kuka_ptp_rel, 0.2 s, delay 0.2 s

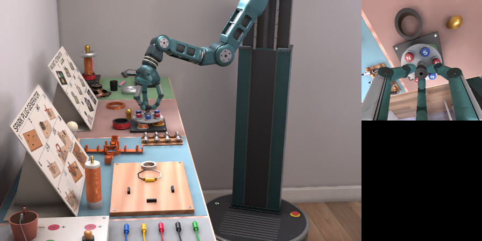R joints 52 26 83 17 -73 154, 411 -380 887, 0 0 -100, -90 44 0, 27, tips 0 -23 151, 18 10 151, -19 11 152. Torso joints 720. Base. Camera 2237 277 1470, -91 -26 -31, -28 96 1

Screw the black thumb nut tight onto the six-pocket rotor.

PTP_REL {A1 1.22, A2 5.54, A3 -10.17, A4 6.58, A5 -10.99, A6 -22.34}
GRIP(27.7)
